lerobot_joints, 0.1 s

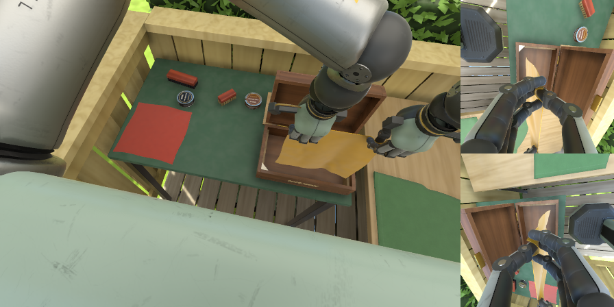R joints 120 63 -122 133 -72 -7 -23, 446 -293 318, 25 0 -97, -97 0 -25, 0, tips 0 -8 146, 23 -4 144, 0 9 149, -23 -3 145. L joints 111 -7 -107 103 -71 2 20, 444 -102 316, 26 0 -97, 97 0 26, 0, tips 0 8 146, 23 4 143, 0 -9 149, -23 3 144. Torso joints 889. Base. Head 12 64. Camera 113 11 794, 43 9 -90, 21 -98 0
{"right_j1.pos": 119.8, "right_j2.pos": 63.3, "right_j3.pos": -122.1, "right_j4.pos": 133.4, "right_j5.pos": -71.7, "right_j6.pos": -7.3, "right_j7.pos": -23.2, "right_grip.pos": 0, "right_thumb_x.pos": 0.0, "right_thumb_y.pos": -7.5, "right_thumb_z.pos": 145.8, "right_index_x.pos": 23.0, "right_index_y.pos": -4.5, "right_index_z.pos": 143.9, "right_middle_x.pos": 0.0, "right_middle_y.pos": 9.3, "right_middle_z.pos": 148.9, "right_ring_x.pos": -23.0, "right_ring_y.pos": -2.8, "right_ring_z.pos": 144.7, "left_j1.pos": 111.4, "left_j2.pos": -7.2, "left_j3.pos": -107.5, "left_j4.pos": 103.3, "left_j5.pos": -70.7, "left_j6.pos": 2.0, "left_j7.pos": 20.2, "left_grip.pos": 0, "left_thumb_x.pos": 0.0, "left_thumb_y.pos": 8.0, "left_thumb_z.pos": 145.9, "left_index_x.pos": 23.0, "left_index_y.pos": 4.5, "left_index_z.pos": 143.5, "left_middle_x.pos": 0.0, "left_middle_y.pos": -9.1, "left_middle_z.pos": 148.8, "left_ring_x.pos": -23.0, "left_ring_y.pos": 3.5, "left_ring_z.pos": 144.1, "t1.pos": 888.8, "forward.pos": 0.0, "left.pos": 0.0, "turn_left.pos": 0.0, "pan.pos": 11.9, "tilt.pos": 63.9}

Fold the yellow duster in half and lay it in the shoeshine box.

{"right_j1.pos": 119.8, "right_j2.pos": 63.3, "right_j3.pos": -122.1, "right_j4.pos": 133.4, "right_j5.pos": -71.7, "right_j6.pos": -7.3, "right_j7.pos": -23.2, "right_grip.pos": 0, "right_thumb_x.pos": 0.0, "right_thumb_y.pos": 7.3, "right_thumb_z.pos": 138.5, "right_index_x.pos": 23.0, "right_index_y.pos": -4.3, "right_index_z.pos": 143.8, "right_middle_x.pos": 0.0, "right_middle_y.pos": -3.8, "right_middle_z.pos": 143.7, "right_ring_x.pos": -23.0, "right_ring_y.pos": -4.2, "right_ring_z.pos": 143.8, "left_j1.pos": 111.4, "left_j2.pos": -7.2, "left_j3.pos": -107.5, "left_j4.pos": 103.4, "left_j5.pos": -70.7, "left_j6.pos": 2.0, "left_j7.pos": 20.2, "left_grip.pos": 0, "left_thumb_x.pos": 0.0, "left_thumb_y.pos": -7.0, "left_thumb_z.pos": 138.6, "left_index_x.pos": 23.0, "left_index_y.pos": 4.8, "left_index_z.pos": 143.3, "left_middle_x.pos": 0.0, "left_middle_y.pos": 4.6, "left_middle_z.pos": 143.5, "left_ring_x.pos": -23.0, "left_ring_y.pos": 5.0, "left_ring_z.pos": 143.3, "t1.pos": 888.8, "forward.pos": -0.1, "left.pos": 0.0, "turn_left.pos": 0.0, "pan.pos": 12.0, "tilt.pos": 63.9}
